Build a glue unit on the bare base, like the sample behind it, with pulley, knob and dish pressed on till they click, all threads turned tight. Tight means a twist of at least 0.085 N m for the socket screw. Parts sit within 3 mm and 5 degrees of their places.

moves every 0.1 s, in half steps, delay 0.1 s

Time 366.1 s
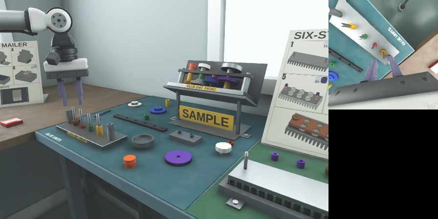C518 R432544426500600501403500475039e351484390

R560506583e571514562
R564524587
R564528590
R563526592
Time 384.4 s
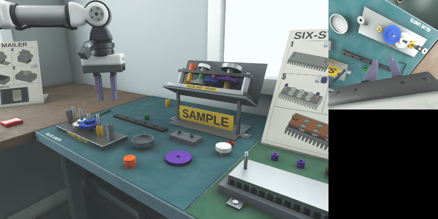C518 R461545427500600500400500508030e373485406

R573516585500510500500
R573516588500510500500
R572518586501510499500
R572516586501510499500
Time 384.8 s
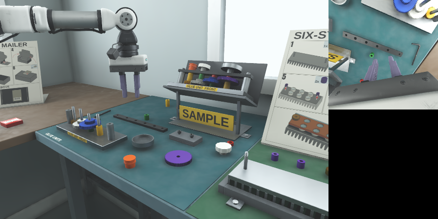C518 R476548445500600499401500515030e391488413

R572516586503510500500
R573516588503510500500
R573518585503510500500
R572518584500510500500
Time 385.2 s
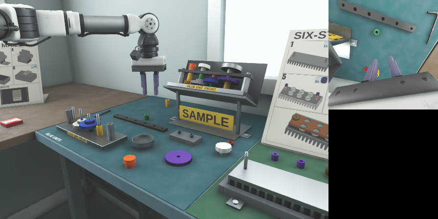C518 R491550462500600500402500522030e413491416

R568518579500510500500
R550520560
R530522538503504500500
R512516519
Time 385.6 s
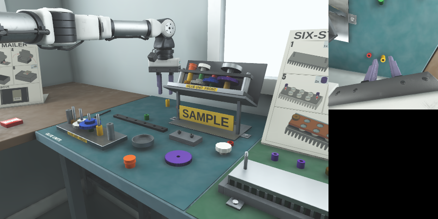C518 R501554474500600499404500527030e434494414

R502508509503500500500
hold
R499502501
hold
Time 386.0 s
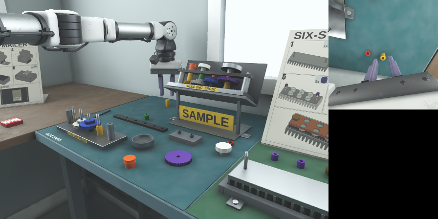C518 R502555475500600500404500527030e436495413

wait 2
R500508500
R501518501
R501532501
R503540500501500499500
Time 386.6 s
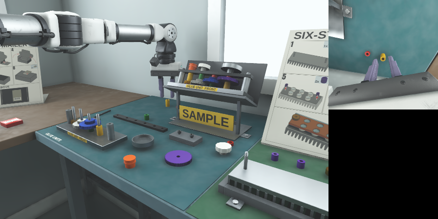C518 R502558476500600500404500527030e436496413

R500536500
R500522500
R500510500
hold
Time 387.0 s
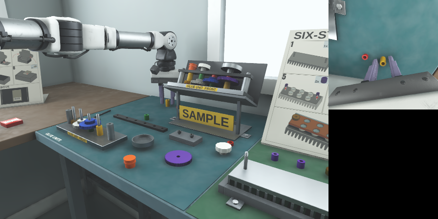C518 R502564476501600501404500527030e436499413

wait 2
R500498500500500500470
hold
R500500500
hold
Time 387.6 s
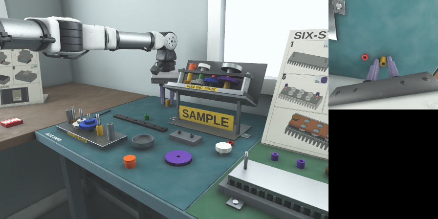C518 R502563476501600501404500527015e436499413

hold
hold
R500492500
R499478499
R483466488500498500500
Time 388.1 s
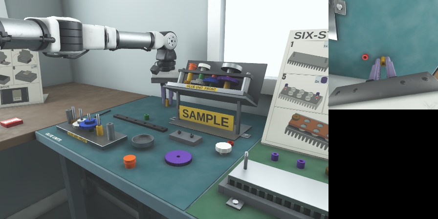C518 R502562476501600501404500527015e435498413

R456466470500490500500
R431470452500486500500
R419474442499482499500
R415476437497482500500e374490499
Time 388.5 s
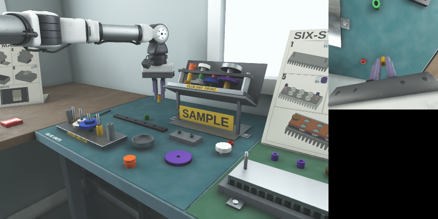C518 R490556467501600502402500519015e414493416

R411478436497482500500e380490491
R411480436497482500500e387488484
R411480436499480501500
R413476436499480501500
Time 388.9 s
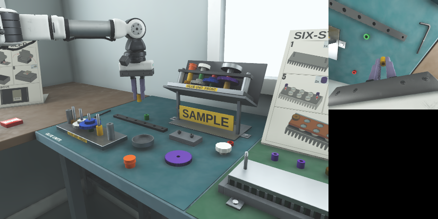C518 R472552454501600501400500506015e391491413

R413478436499482501500
R412478437497482500500
R412480437499482499500
R412478437500480500500
